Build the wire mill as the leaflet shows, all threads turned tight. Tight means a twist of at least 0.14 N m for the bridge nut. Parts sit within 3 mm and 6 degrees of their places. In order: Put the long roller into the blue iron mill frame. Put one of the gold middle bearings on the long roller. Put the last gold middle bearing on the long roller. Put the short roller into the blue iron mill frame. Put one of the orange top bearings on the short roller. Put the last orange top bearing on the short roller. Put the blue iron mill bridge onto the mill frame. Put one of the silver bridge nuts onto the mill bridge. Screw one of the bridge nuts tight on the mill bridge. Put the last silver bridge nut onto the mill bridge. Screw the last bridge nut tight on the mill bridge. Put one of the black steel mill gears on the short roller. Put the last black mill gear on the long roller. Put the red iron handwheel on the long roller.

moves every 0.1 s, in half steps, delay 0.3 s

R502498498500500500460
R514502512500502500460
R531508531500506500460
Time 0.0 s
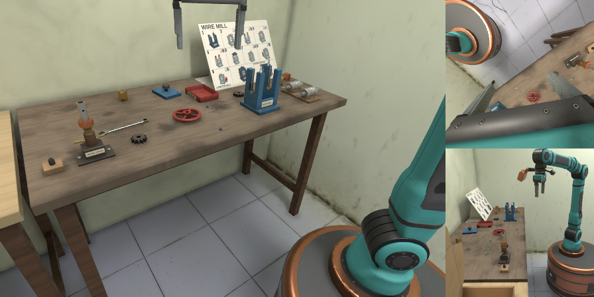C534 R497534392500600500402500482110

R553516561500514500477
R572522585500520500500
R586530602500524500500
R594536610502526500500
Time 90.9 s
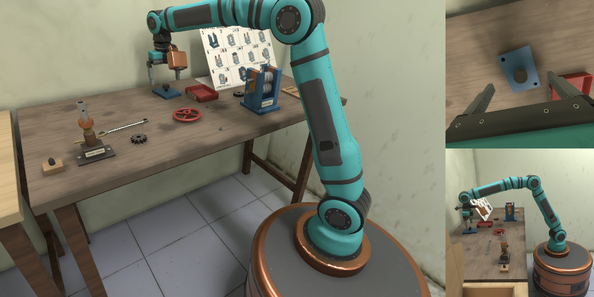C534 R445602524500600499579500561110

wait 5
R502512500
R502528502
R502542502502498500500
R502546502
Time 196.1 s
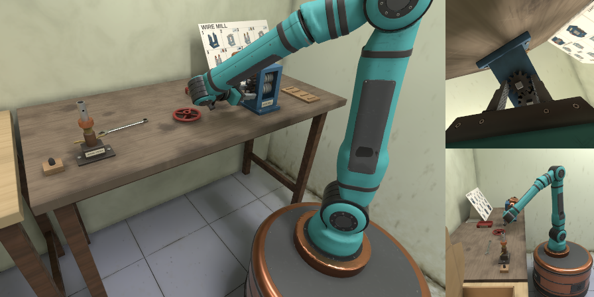C534 R534596491576523561445472579048

hold
R504498498
hold
hold
hold
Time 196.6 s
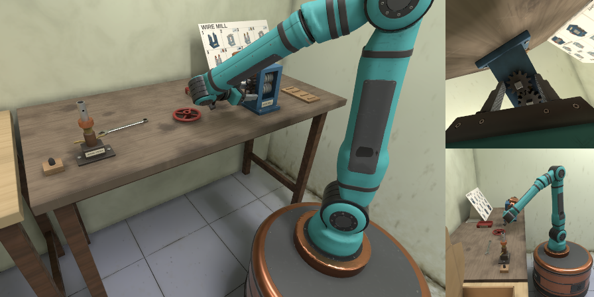C534 R534596491576522561445471578063

R480498482496498502500
R453500469492492508500
R425502458477478526500
R411504456461464545486
R401502458447454557500
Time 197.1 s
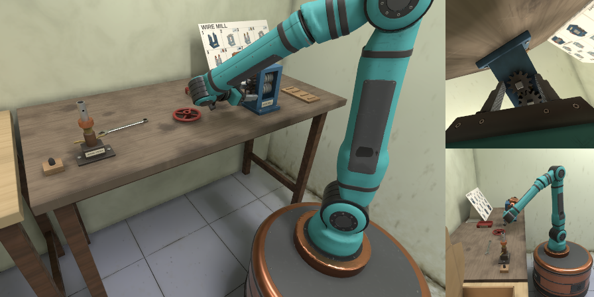C534 R533596490575523561445471578063

R395500462437448561500
R389494466431446557500
R387490468429446554500
R389484470427446548500
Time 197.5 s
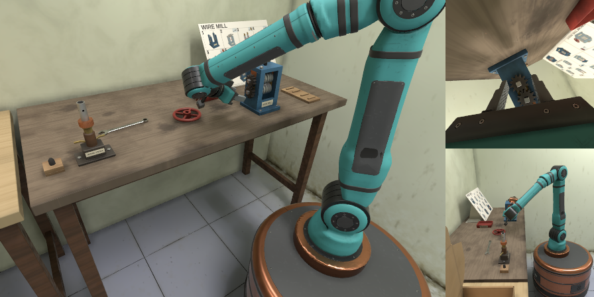C534 R518597483555551566437474573049

R391480472427448544500
R397478476427450538500
R402478478427452534500
R403486476425452528500
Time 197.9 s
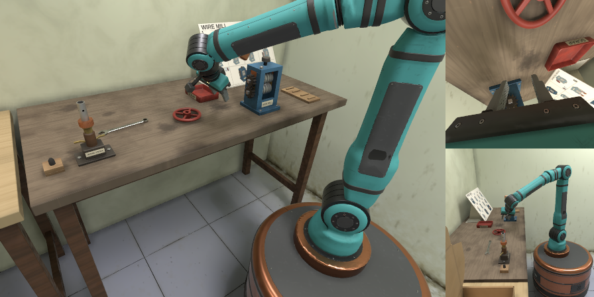C534 R501596478519585548423482562049

R405496474422450522500
R415518474418450518500
R431538475420450512500
R458552483436462509500
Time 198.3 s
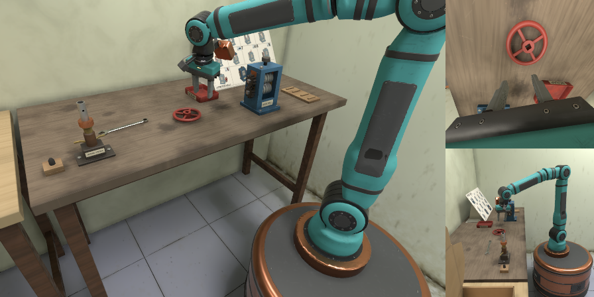C534 R485594474496599511411491545049

R480552488458474505500
R496538492478488502500
hold
hold
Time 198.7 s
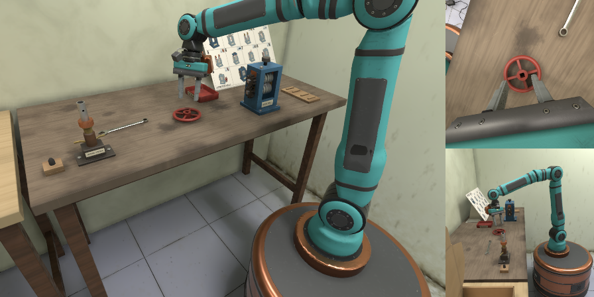C534 R474600470492595469403500523049

hold
hold
hold
hold
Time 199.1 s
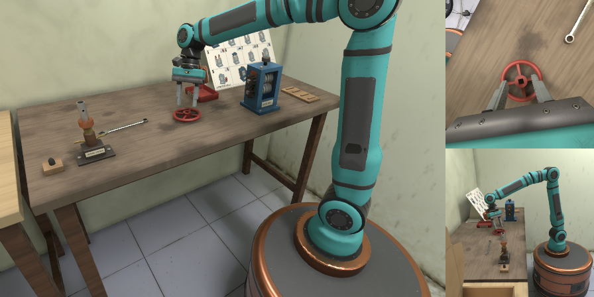C534 R474604470493593463402501519049

R502512502
R502528504502500502500
R502540504
R502540502
R502526500
hold
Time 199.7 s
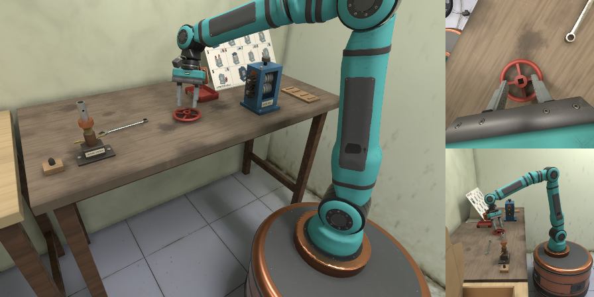C534 R474607470493593463402500519049

hold
R502498498500500500460
R502498498500500500460
R502498498500500500460
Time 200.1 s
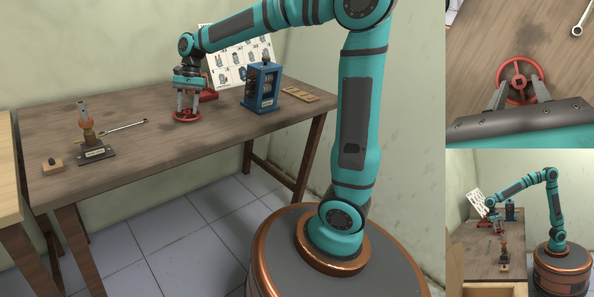C534 R474611471493593463402500519049

R502498498500500500471
hold
hold
hold
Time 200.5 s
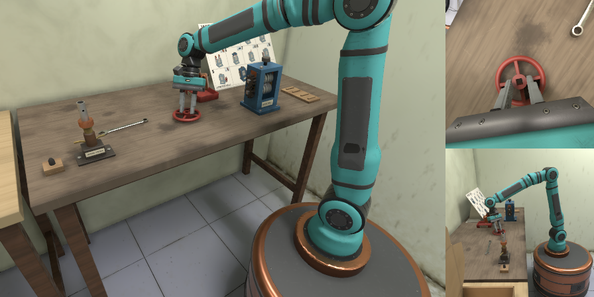C534 R474612470493593464402500519029

hold
R510470498504494500500
R522442498510486498500
R558420495520468498500
R596414492530454497500
R632426487538440497500
R652438487544434499500
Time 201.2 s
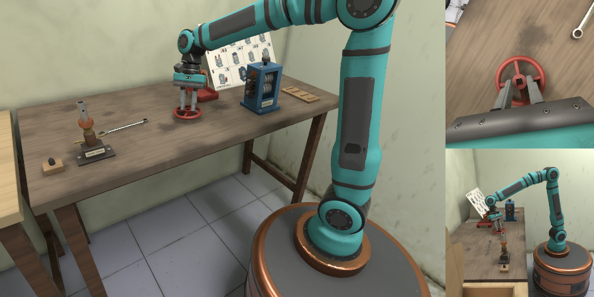C534 R477605470496594467401500513029

R662452485546430503500
R664462485544430509500
R662470485542430513500
R658474483542432517500
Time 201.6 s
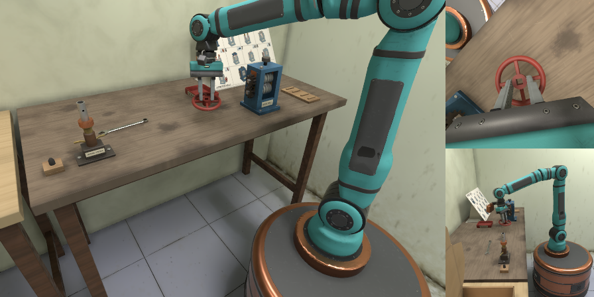C534 R499595469504599489402501478029

R656476485540432519500
R652478487538434523500
R640482495532438523500
R622486501526446523500
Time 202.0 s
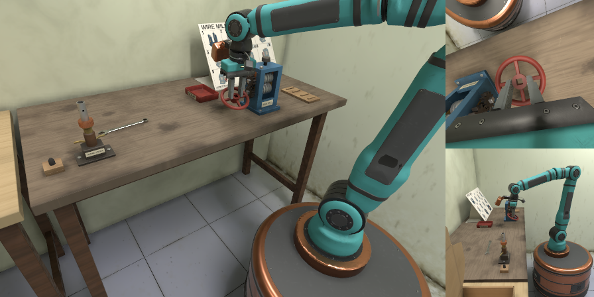C534 R524591466494599513418503443029

R606488506522452522500
R590490510518460520500
R580490512516464518500
R570492517514468518500
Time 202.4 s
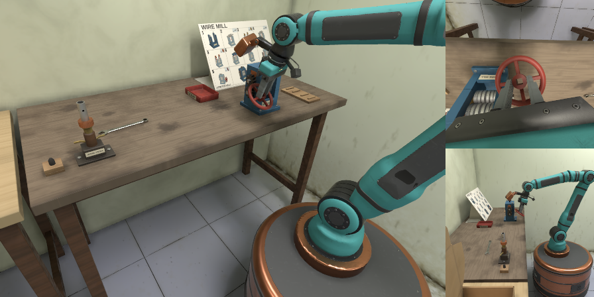C534 R545589466475594523440504420029

R564494523512468516500
R559496527510470516500
R557498531508470516500
R555500535508470516500
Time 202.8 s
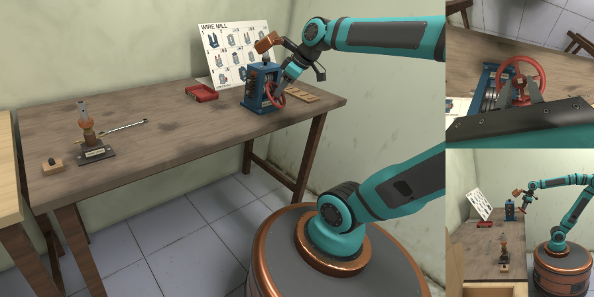C534 R557588469460589524456505410029

R553500541506470518500
R551502551506466520500
R551504561506462522500
R552506573507460526500
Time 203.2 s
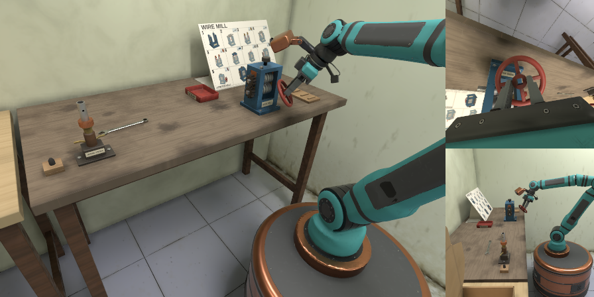C534 R566588474448583520472506404029

R548508585505456528500
R542510595503452530500
R536512603499448532500
R530514605497448534500
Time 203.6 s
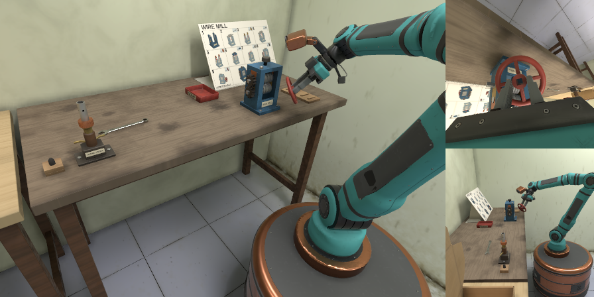C534 R574589485434575510492507401029

R524516606495448534500
R514518604493448532500
R504518602491448532500
R486518592489448532500
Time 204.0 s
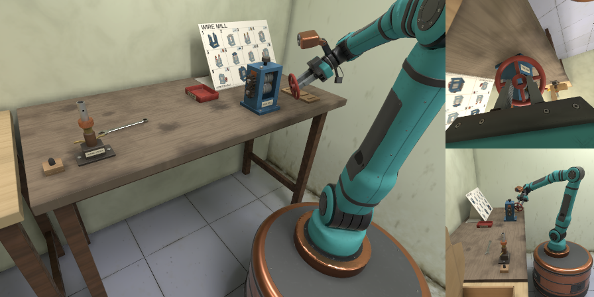C534 R579591502422561489519507402029

R457514557487450530500
R434510517487456526500
R428502484490468518500
R439498471494480512500
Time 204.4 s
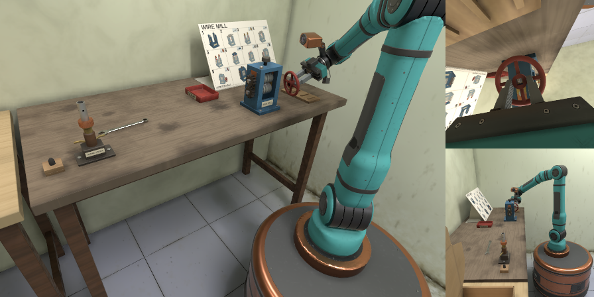C534 R578595517419546463546508411029

R464496477
hold
hold
hold
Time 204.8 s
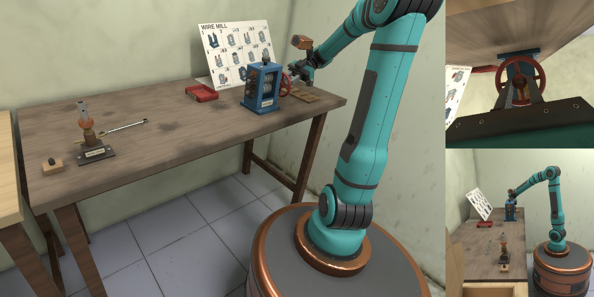C534 R568595514423538449558508419029

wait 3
R494496496498502500500
R490496494498502498500
R488496490
R488496490
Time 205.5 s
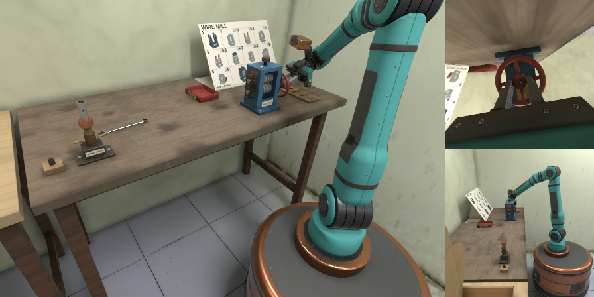C534 R567595514423537449558508419029

R488496490
R486496490
R484496486
R480496484
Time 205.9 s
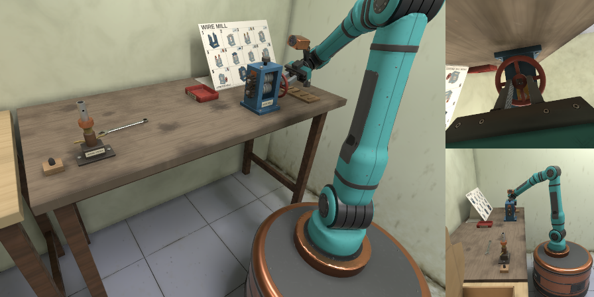C534 R565595513423538449557507418029

R480496482
R480498484
R486498488
hold
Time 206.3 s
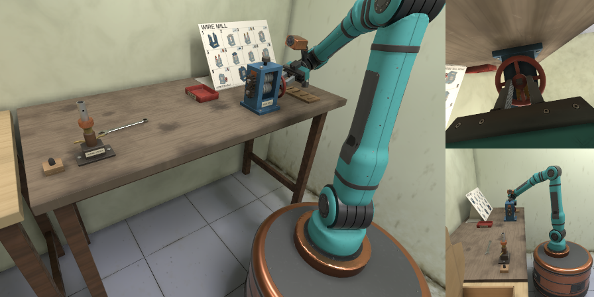C534 R562595511423538449557507418029

hold
R498498496500500500515
hold
hold
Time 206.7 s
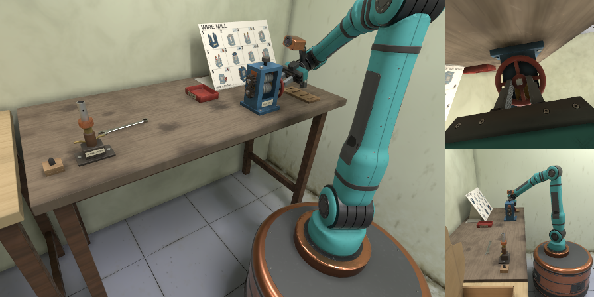C534 R561595510423538449557507418029

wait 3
R518498512
R539494527
R557476539
R563454541
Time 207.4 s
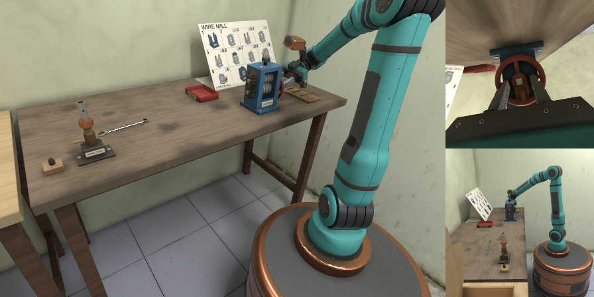C534 R561595509423538449557507418044

R551432533
R536420521500500500500
R518422512
R508432504
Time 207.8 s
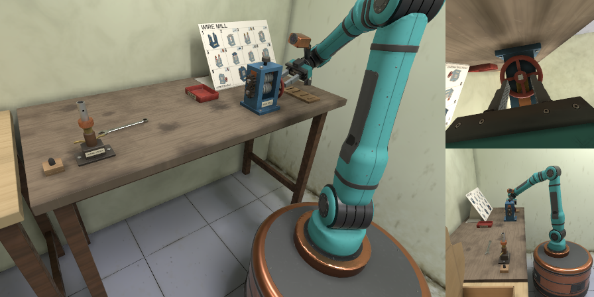C534 R569591515423538449557507418044

R504454500
hold
hold
hold
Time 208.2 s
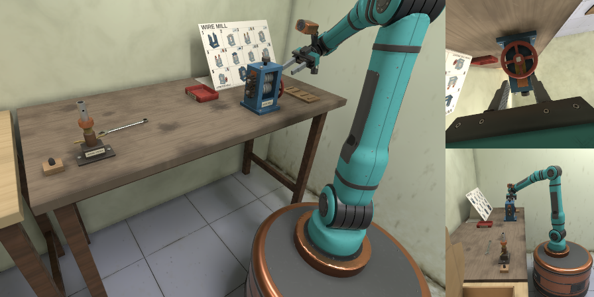C534 R573580518423538449557507418044

hold
hold
hold
hold
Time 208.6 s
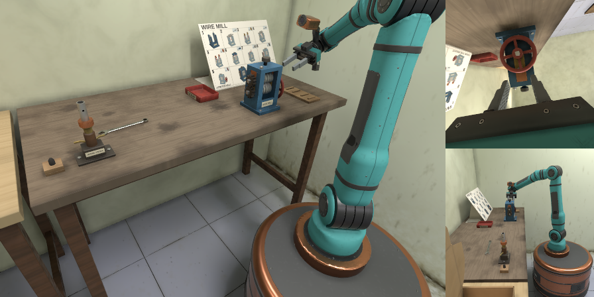C534 R573578518423538449557507418044

R498498498
hold
hold
R498498498
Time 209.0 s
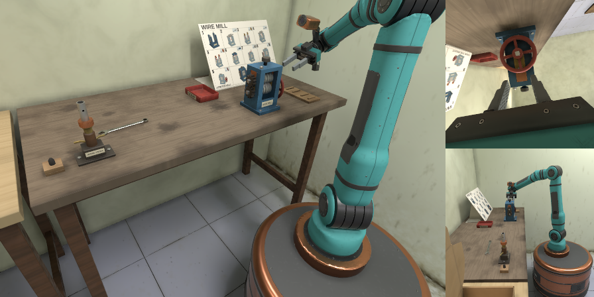C534 R573578518423537449557507418044

hold
hold
hold
hold
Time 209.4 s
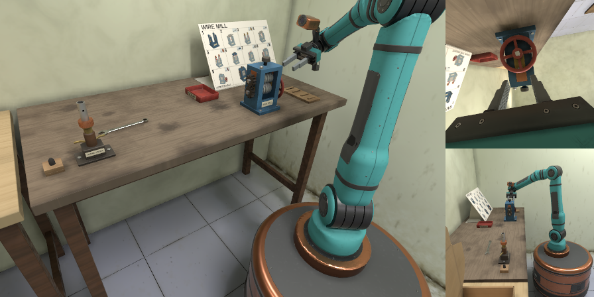C534 R573578518423537449557507418044

done
